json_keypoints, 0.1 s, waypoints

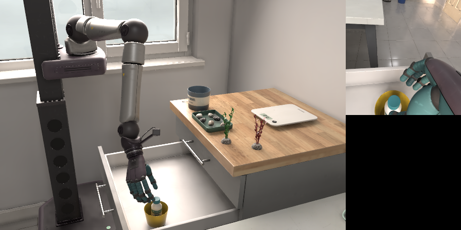R 200 -581 130, 40 -24 -89, -47 -88 3, 56, tips 15 11 124, 21 82 125, 4 82 125, -12 80 122, -27 82 110. Camera -48 -1460 823, 31 86 -40, 94 -34 0
{"arm": {"points": [152.4, -552.5, 236.7, 217.9, -547.1, 129.4, 182.4, -614.3, 131.3], "thumb": [15.2, 11.2, 124.4], "index": [21.2, 82.4, 125.1], "middle": [4.2, 81.8, 125.3], "ring": [-12.4, 80.1, 122.0], "little": [-27.5, 82.2, 109.8]}}

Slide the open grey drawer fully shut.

{"arm": {"points": [118.8, -541.3, 263.4, 176.9, -530.6, 152.1, 157.8, -604.3, 161.5], "thumb": [15.3, 11.1, 124.4], "index": [21.2, 82.8, 125.1], "middle": [4.2, 82.0, 125.2], "ring": [-12.4, 82.1, 122.0], "little": [-27.1, 84.6, 109.4]}}
